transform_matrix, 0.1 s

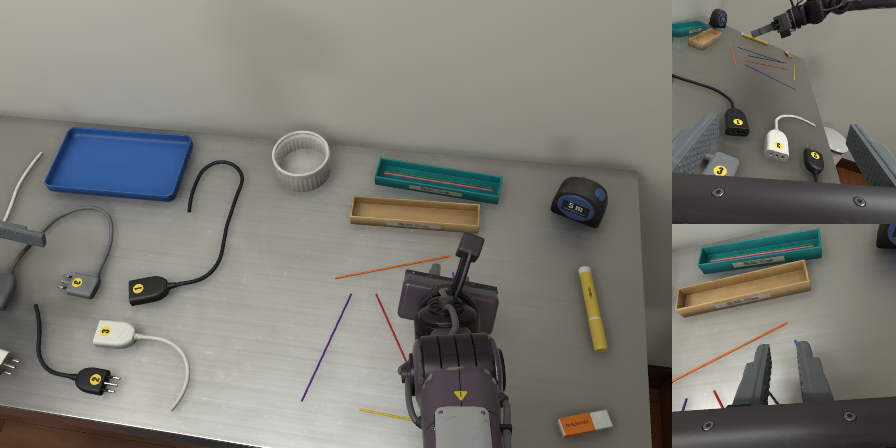R 537 -474 72, 74 4 -67, -4 -99 -10, 22. L 448 93 117, -5 -99 -13, -95 1 31, 110. Camera 63 -484 916, 53 17 -83, 18 -98 -8
right matrix: 0.670 -0.035 0.742 0.537 -0.101 -0.994 0.044 -0.474 0.735 -0.105 -0.669 0.072; gripper: 0.022
left matrix: 0.302 -0.952 -0.048 0.448 -0.139 0.006 -0.990 0.093 0.943 0.306 -0.130 0.117; gripper: 0.110

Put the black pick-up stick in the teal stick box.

right matrix: 0.676 0.125 0.726 0.518 0.028 -0.989 0.145 -0.477 0.737 -0.078 -0.672 0.067
left matrix: 0.301 -0.952 -0.048 0.448 -0.138 0.006 -0.990 0.093 0.943 0.305 -0.130 0.117
